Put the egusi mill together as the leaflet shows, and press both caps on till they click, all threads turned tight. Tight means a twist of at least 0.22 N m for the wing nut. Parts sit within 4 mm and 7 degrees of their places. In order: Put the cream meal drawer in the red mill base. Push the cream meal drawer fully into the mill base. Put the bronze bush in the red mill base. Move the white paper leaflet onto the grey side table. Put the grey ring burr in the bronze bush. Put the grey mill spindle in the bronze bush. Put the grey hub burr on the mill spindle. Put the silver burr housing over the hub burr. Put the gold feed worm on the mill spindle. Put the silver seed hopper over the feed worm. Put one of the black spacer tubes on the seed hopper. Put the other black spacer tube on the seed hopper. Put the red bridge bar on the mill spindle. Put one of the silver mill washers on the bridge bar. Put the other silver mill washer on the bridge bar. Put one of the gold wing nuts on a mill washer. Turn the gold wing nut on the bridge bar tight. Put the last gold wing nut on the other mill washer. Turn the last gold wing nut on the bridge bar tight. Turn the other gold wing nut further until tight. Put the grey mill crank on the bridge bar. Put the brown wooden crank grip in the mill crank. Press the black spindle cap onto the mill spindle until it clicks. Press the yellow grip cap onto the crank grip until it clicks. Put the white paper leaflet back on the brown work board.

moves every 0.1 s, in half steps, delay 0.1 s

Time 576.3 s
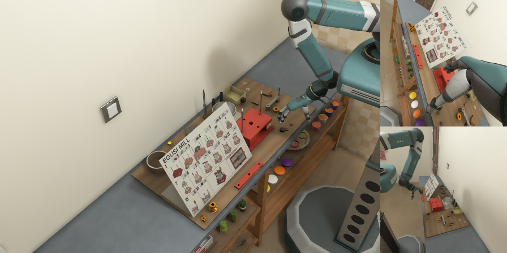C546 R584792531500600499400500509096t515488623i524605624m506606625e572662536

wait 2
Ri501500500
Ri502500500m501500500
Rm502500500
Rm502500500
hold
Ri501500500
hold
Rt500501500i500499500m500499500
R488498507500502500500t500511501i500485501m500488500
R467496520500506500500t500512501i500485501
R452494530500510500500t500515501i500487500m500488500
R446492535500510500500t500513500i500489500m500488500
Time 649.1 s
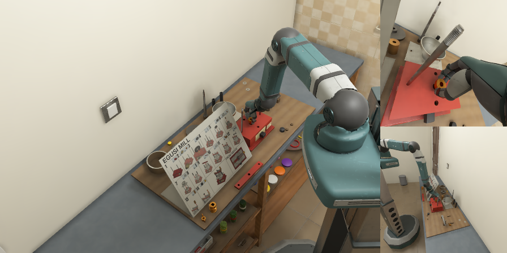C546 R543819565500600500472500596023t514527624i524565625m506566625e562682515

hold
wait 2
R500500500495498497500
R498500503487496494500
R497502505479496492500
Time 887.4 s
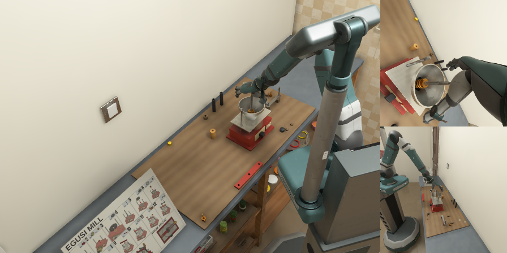C546 R543787566524594525417506556096t515475616i521618617m504619618e585667491

hold
R500500500
hold
hold
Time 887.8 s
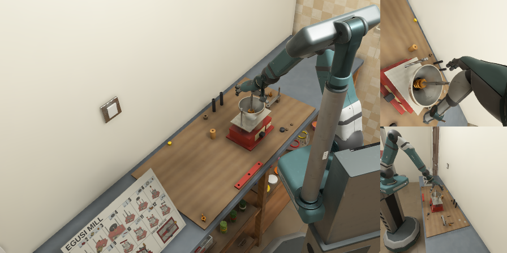C546 R543786565524594525417506556096t515475616i521618617m504619618e585666490

hold
Rt500501500
Rt500503502i501497503m501498501
Rt503507505i502492506m501494504
Rt501510506i502491506m502490506
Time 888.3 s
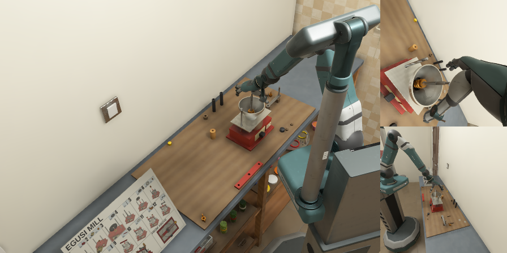C546 R543786565524594525417506556096t516478618i522616619m505617619e585666490

Rt500511506i502491505m502489506
Rt499507503i501493503
Rt499503502
hold
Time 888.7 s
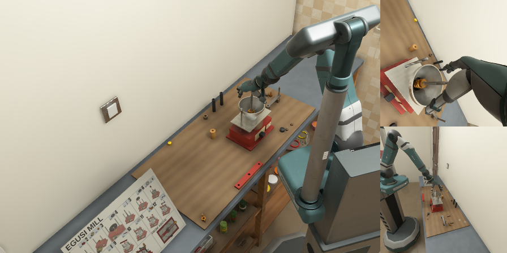C546 R543786565524594525417506556096t516487623i524606624m507606625e585666490

hold
R500472500t500512501i500489501m500488500
R498442504i500488501
R486424518498504504500t500515501i500487500m500488500
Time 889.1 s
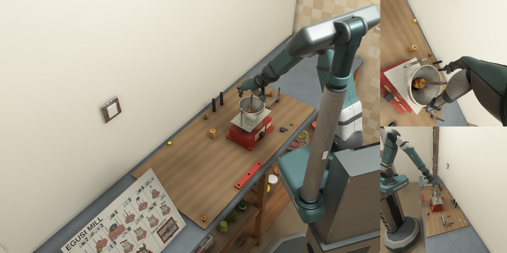C546 R543781566524594525417506556085t516496624i524596626m507597625e587665487

R475426535498508506500t499513500i500489500m500488500
R468450545498508506500t499513500i500488500m500488500
R468478545500508506500t500512500i500488500m500488500
R467498547499508508500t500511500i500489500m500488500
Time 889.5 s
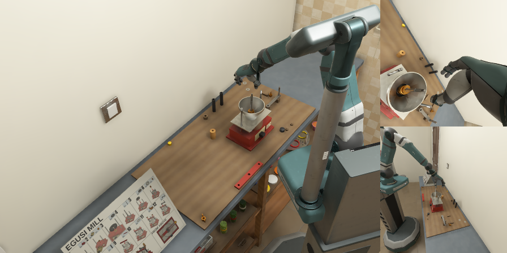C546 R537770574521595522420504560056t515511624i524582626m506583625e587665487

R463510552499508508500t500510500i500489500m500488500
R454532568499508508500t500508500i500495500m500495500
R446556584500506506500t500502500i500496500m500496500
R445578590t500502500m500498500
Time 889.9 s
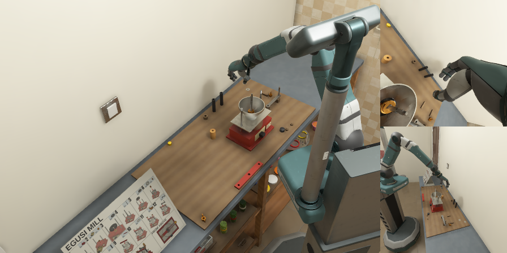C546 R528776588518597519424501565037t515521624i524573626m506574625e579673499

R448590589t501506499i499495499m500495499
R449596587t500502500i500499500m500499500
R449596587
R451590581
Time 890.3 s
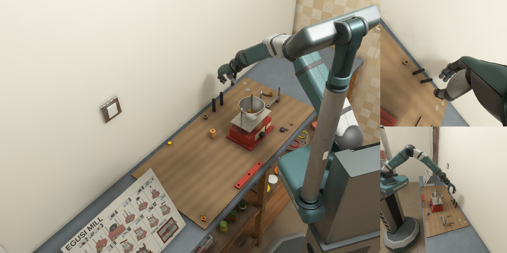C546 R517795606518597519424501565032t515523624i524570625m506571625e569694517

R457580571t500499500i500501500
R469562554
R478544538
R488522519
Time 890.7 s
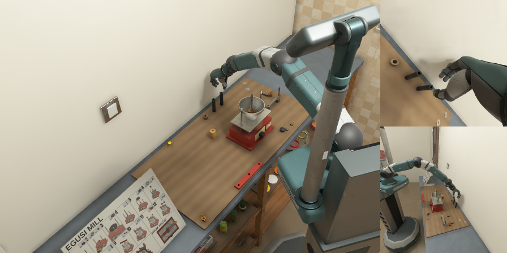C546 R510809618517597519424501565034t515523624i524571625m506571625e564714526

hold
hold
hold
hold
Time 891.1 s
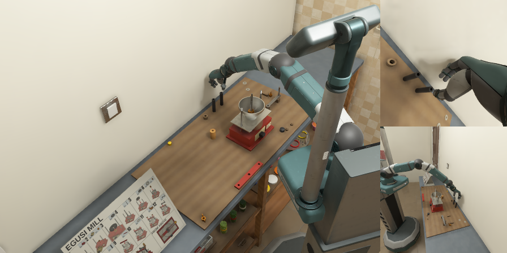C546 R509810619517597520424500565034t515523624i524571625m506571625e564715526

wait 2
R504518506499502502500
R506540511499504502500
R508552512
R509550510500502500500
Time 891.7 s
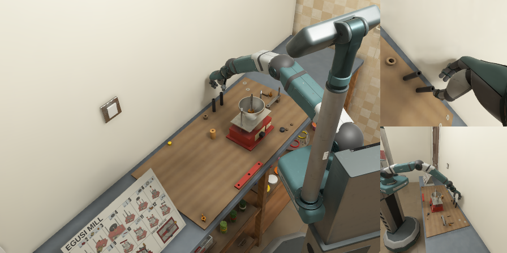C546 R510815621517597519425500566034t515523624i524571625m506571625e563721528

R510544508
R508536508
R505522504
hold
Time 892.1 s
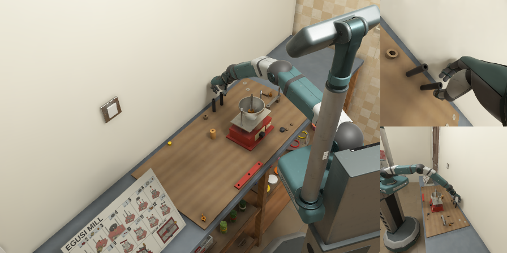C546 R511824622517597519426500567034t515523624i524571625m506571625e563727530

hold
hold
Rt500505500i500495500m500495500
hold
Ri500495500m500495500
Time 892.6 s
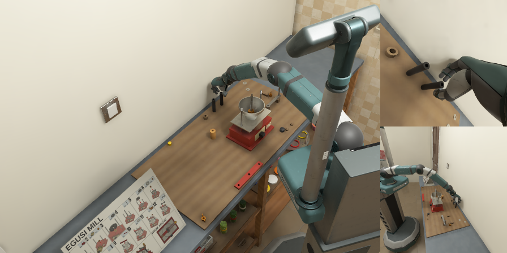C546 R512824622517597519426500567029t515525624i524569625m506569625e563727530

Rt500504500i500495500m500495500
Rt500504500i500495500m500495500
Ri500495500m500495500
Rt500504500i500495500m500495500
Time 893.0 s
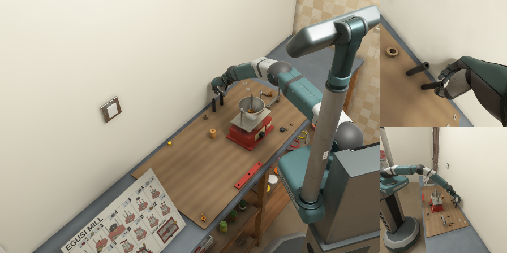C546 R512824622517597519426500567017t516530624i524562626m506562625e563727530

Rt500504500i500495500m500495500
Rt500504500i500494500m500494500
Rt499500500i500498500m500499500
Rt500507498i499497499m500497498
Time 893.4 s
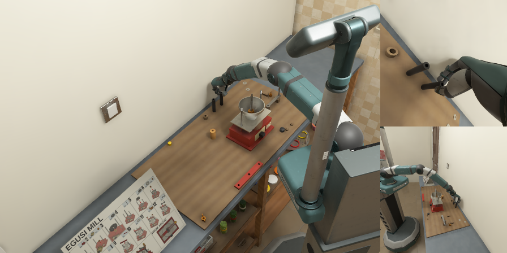C546 R512824622517597519426500567012t515531625i524558626m507558626e563727530

Rt501513496i499496498m499495497
Rt502517494i499494497m499493496
hold
Rt501511497i499495498m500494497
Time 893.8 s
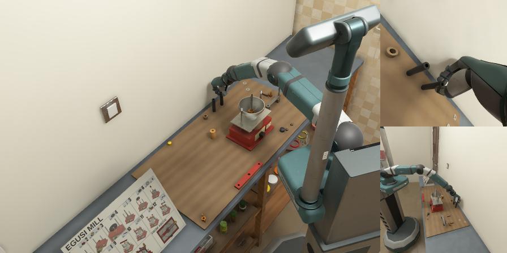C546 R512824622517597519426500567009t515533624i524557625m506558625e563727530

hold
hold
hold
hold
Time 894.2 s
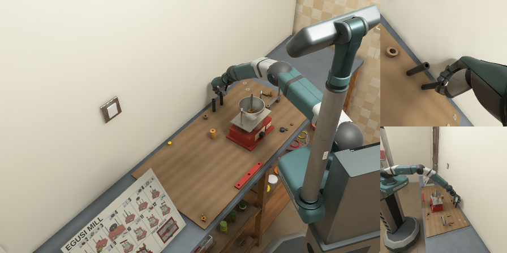C546 R512824622517597519426500567010t516533624i524557625m506559625e563727530

hold
hold
hold
Rt500511497
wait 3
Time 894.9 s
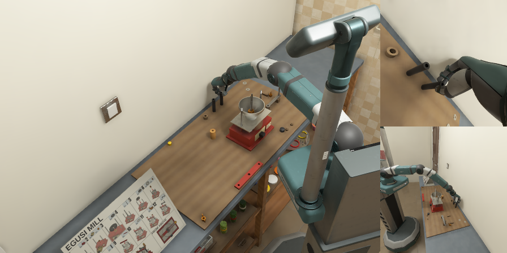C546 R512824622517597519426500567010t515533624i524557625m506559625e563727530

R502478501
R503456499
R509440495
R519434486500502500500
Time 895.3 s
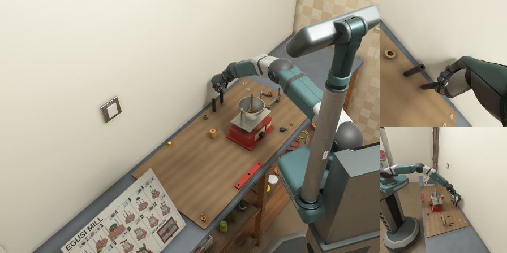C546 R512817622517597519426500567010t515533624i524557625m506559625e564720528

R538424470500504500500
R558414455500506500500
R571404445498506499500
R577400441498506499500
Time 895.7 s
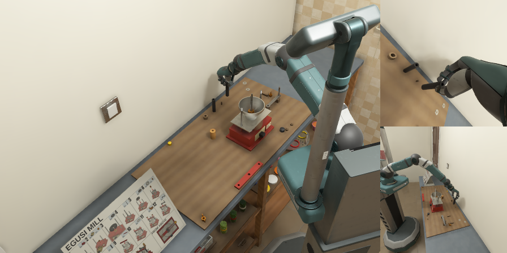C546 R523799613517597519428499569010t515533624i524557625m506559625e571698521

R578398442498508499500
R578398442498508499500
R578398442498508499500
R579402440498508499500
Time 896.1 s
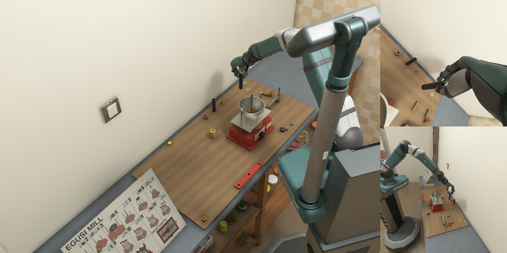C546 R539778601518597518432499573010t515533624i524557625m506559625e582677506

R575412429498508499500
R568428420498506499500
R555456421
R540484430
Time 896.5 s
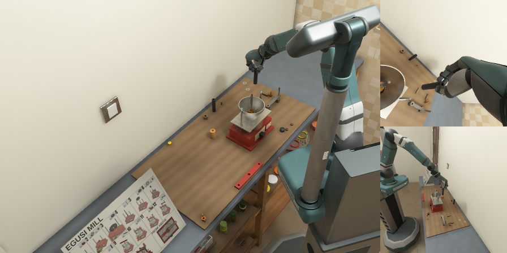C546 R552763585519597518435498576010t515533624i524557625m506559625e592664487

R522510457
R510524482
R503520497
R500508500498500499500
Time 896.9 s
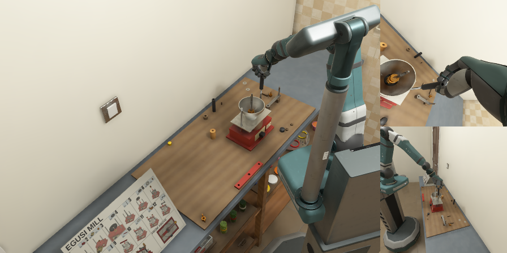C546 R555766579519597517435499576010t515533624i524557625m506559625e593662484

hold
hold
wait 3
R501502498
R500506500
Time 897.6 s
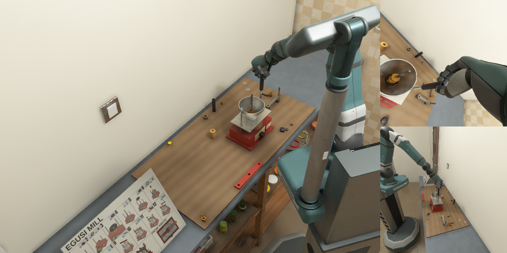C546 R555766579519597517435500576010t515533624i524557625m506559625e593663484

R500508500
R500508500
R502510501
R502510501
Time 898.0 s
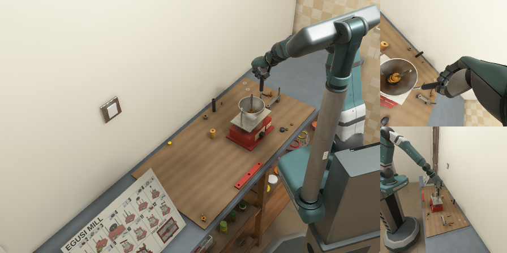C546 R555768579519597517435500576010t515533624i524557625m506559625e593663485

R500508500
hold
hold
hold
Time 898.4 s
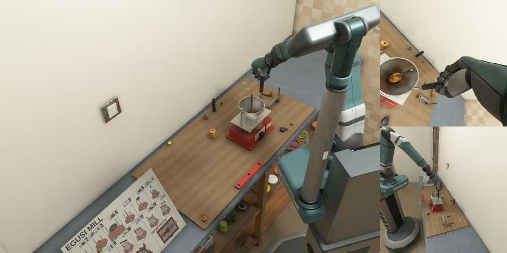C546 R555769579519597517435500576010t515533624i524557625m506559625e593663486

R500520500
R500540500498500499500
R500552500
R500556500
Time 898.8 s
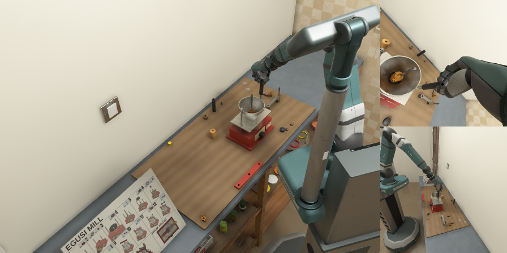C546 R555776579520597516435501576010t515533624i524557625m506559625e591665490

R501556498
R500556500
R500556500
R501554498
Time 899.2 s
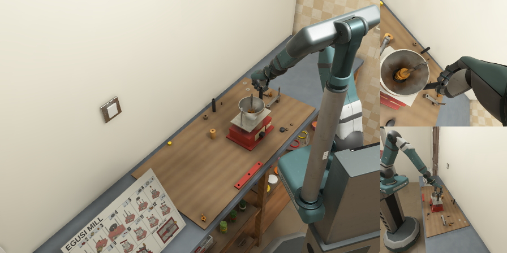C546 R555788579520597516435501576010t515533624i524557625m506559625e588669497

R501544498
R501530498
R501514498
hold
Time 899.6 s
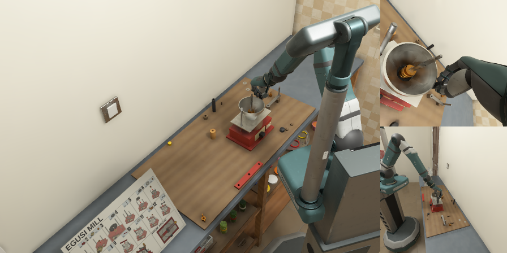C546 R555795579520597516435501576010t515533624i524557625m506559625e586672501

hold
R501500498
Rt501508498i499496499m500495498
Rt500503499i500499499m500498499
Rt500499500i500501500m500501500
Rt500497500i500503500m500503500
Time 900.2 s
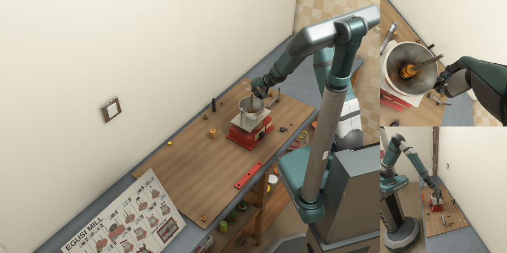C546 R555795579520597516435501576011t515533624i524558625m507560625e586672502

Rt500495500i500505500m500505500
Rt500491500i500511500m500510500
Rt500493500i500509500
Rm500504500
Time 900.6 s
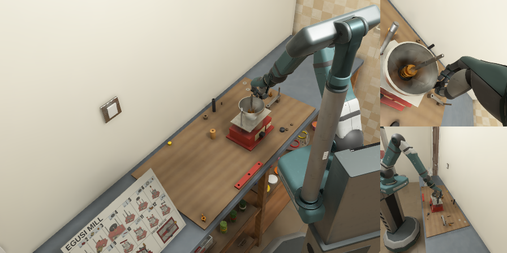C546 R555795579520597516435501576025t514526624i524566625m507568626e586672501

Rt501499500
hold
hold
hold
R500474500t500498500i500502500m500502500
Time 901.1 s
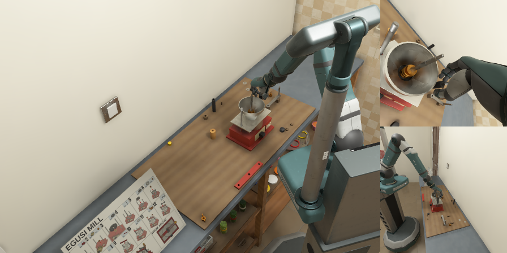C546 R555795579520597516435501576030t515524624i524570625m506570626e586672501

R497446501
R490436504500498500500
R476440512500496500500
R450458527500492500500
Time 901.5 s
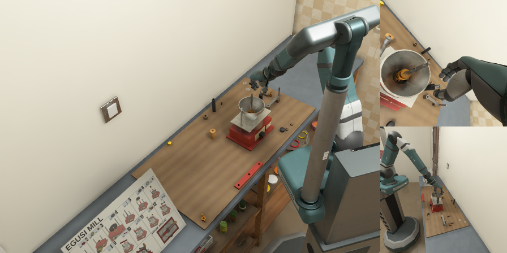C546 R553783580519597516434501575034t515522624i524571625m507571626e588668495

R425478540500488500500
R399492549500486500500
R384498556500486500500
R378500558502486501500
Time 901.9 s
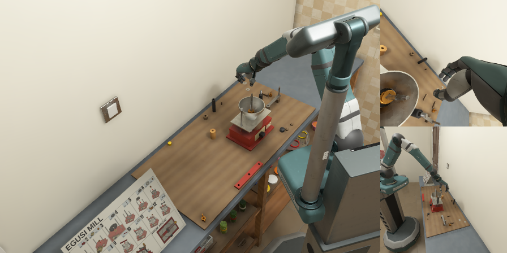C546 R534780590518597518427501568034t515522624i524571625m507571626e580674502

R378502558502486501500
R378512558502486501500
R382526555502488501500
R401560545502492501500
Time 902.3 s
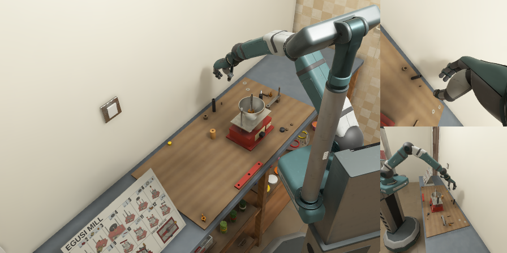C546 R509782602517597520421501561034t515522624i524571625m507572626e568689512

R427590535503494503500
R459604520
R484602508502498501500
R496582500
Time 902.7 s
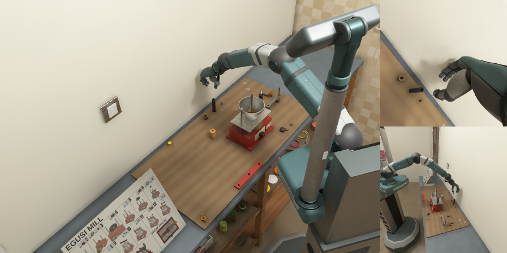C546 R499802607516597520419501559034t515522624i524571625m507572626e560706520

R498558499
R501530498
R501510498
hold
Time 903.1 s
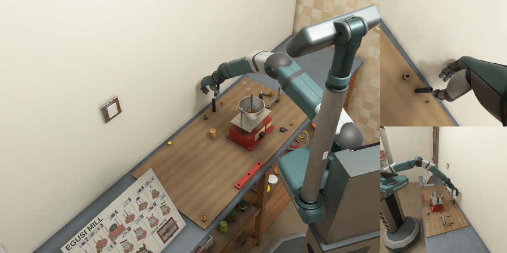C546 R498810607515597521419500559034t515522624i524571625m507572626e559711521

hold
hold
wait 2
R504520506500502500500
R507540509
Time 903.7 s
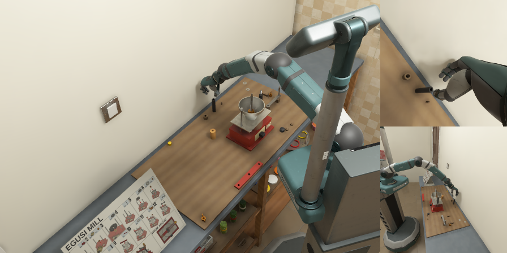C546 R499811607515597521419500559034t515522624i524571625m507572626e559712522

R510552513500502500500
R508550512502502501500
R507544509
R506536507500502500500
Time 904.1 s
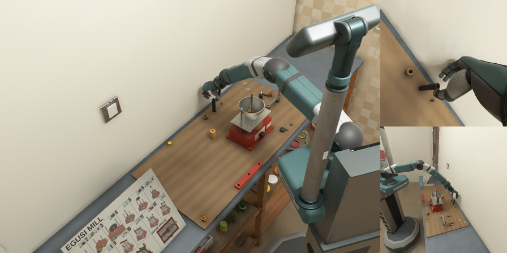C546 R500822610515597521420500560034t515522624i524571625m507572626e558720524

R505522504
hold
hold
hold
Rt500505500i500496500m500494500
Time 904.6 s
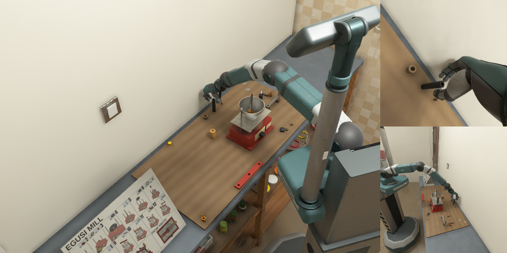C546 R501824610516597521420500560034t515522624i524571625m507572626e558722525

hold
Rt500505500i500496500m500494500
Rt500504500i500496500m500494499
Rt500504500i500496500m500494499
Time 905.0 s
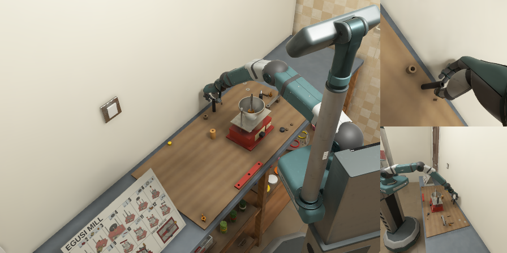C546 R501824610516597521420500560021t515528624i524566625m507563625e558722525

Rt500504500i500496500m500495500
Rt500504500i500496500m500496500
Rt500504500i500496500m500496500
Rt500504500i500495500m500495500
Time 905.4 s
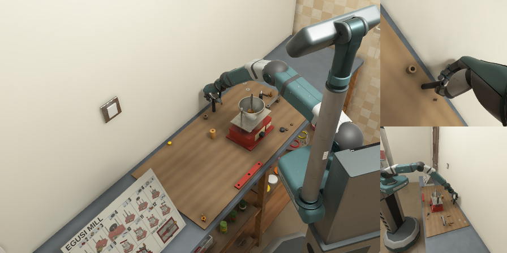C546 R501824610516597521420500560014t515532624i524562625m507559625e558722525

Rt500499500i500495500m499500500
Ri500495500m500501500
Rt500507498i499499499m500497498
Rt501514497i499498499m500494498
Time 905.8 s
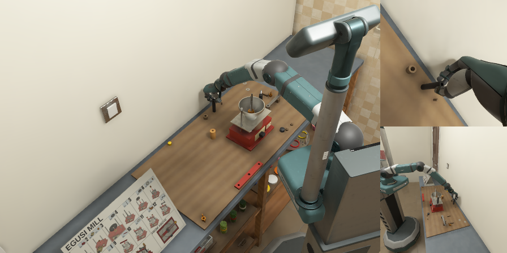C546 R501824610516597521420500560012t515531625i524558626m506558625e558722525

Rt501511498i499499499m500496499
Rt501509498i499497499m500496499
Rt501509497i499495498m500494497
Rt501510497i499494498
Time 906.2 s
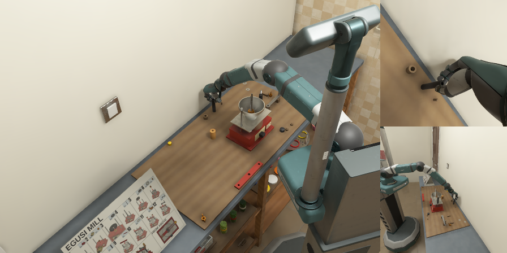C546 R501824610516597521420500560010t516534624i524560625m507558626e558722525

Rm499494497
hold
hold
Rt500510497m500495498
